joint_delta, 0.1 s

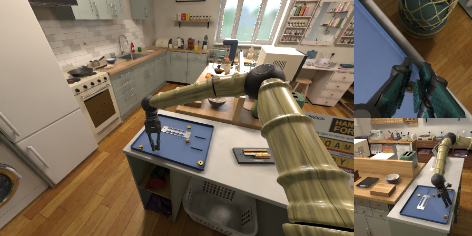R joints 109 10 63 91 -52 -79 -126, 654 113 947, -36 -8 -93, -21 98 0, 14. Torso joints 643. Base. Camera 138 -1 1507, 81 0 -59, -1 -100 0

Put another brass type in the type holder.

R517508505506514491506495 B500500500
